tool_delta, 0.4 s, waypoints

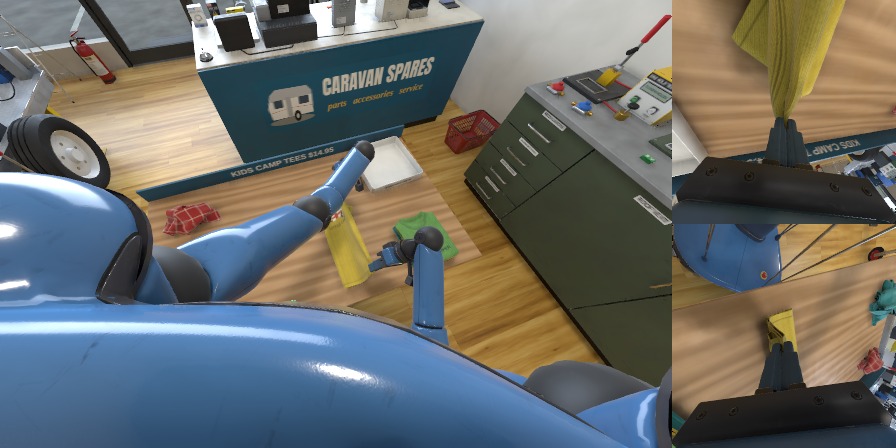R 129 742 228, -55 83 -8, -79 -54 -28, 4. L 1 742 597, -40 90 19, -89 -34 -31, 4. Base. Head 15 62. Camera 868, 0 88 47, 100 0 0

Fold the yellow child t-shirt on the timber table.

R500500500502500500498 L500500501501500500497 B500500500
